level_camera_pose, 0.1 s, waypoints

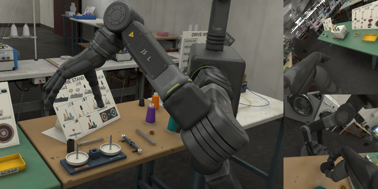R 245 635 1424, -1 100 0, -3 0 -100, 26, tips 15 25 124, 24 66 126, 6 66 125, -10 42 57, -22 41 52. L -138 258 666, 0 100 1, 99 0 15, 96, tips 15 12 123, 21 -106 124, 4 -106 125, -13 -107 122, -28 -104 102. Base. Camera 711, 2 32 95, 100 -7 0
R561659606499600500497500400026t500500500i500500500m500500500r500500500l500500500 L465565416500600501599500515096t500500500i500500500m500500500r500500500l500500500 B500500500

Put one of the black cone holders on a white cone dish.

R541658600500600500503500400011t502517496i499491498m499493498r500501499 L465565417500600501599499515096
